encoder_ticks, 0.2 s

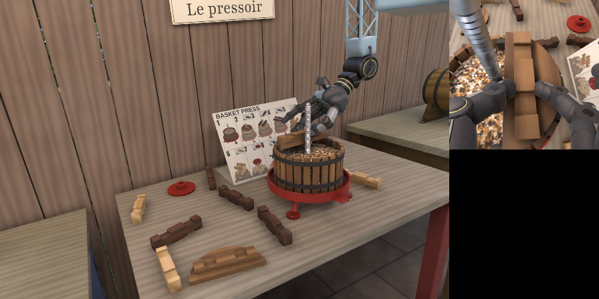R joints 59 69 -4 109 65 54 -90, 430 -306 230, 44 62 -64, 81 -58 0, 21, tips 0 -22 174, 30 94 177, 0 22 177, -30 95 176. Torso joints 807. Camera 120 602 525, 55 -76 -34, -83 -55 -9
2725,2831,2008,3294,2784,2658,1027,21,0,-22,174,30,94,177,0,22,177,-30,95,176,807

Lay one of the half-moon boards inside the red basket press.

2724,2839,2007,3289,2788,2658,1020,6,0,3,162,30,94,177,0,-18,156,-30,95,176,808
